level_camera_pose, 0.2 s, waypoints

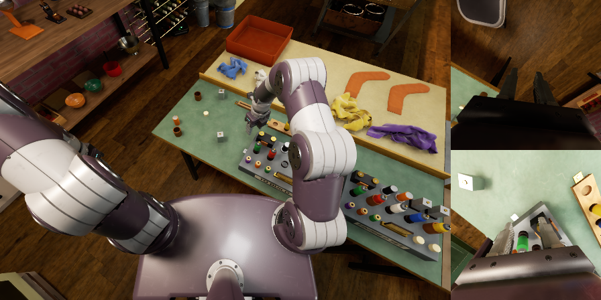R 133 725 495, -2 100 3, 85 0 53, 50. L -451 639 258, 0 100 0, -100 0 -1, 34. Base. Head 0 62. Camera 866, 0 88 47, 100 0 0
R533681374498600503585500553050 L387660315500600500400500499034 B500500500 E500500

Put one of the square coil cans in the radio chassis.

R528683374498600502576500565050 L387660314
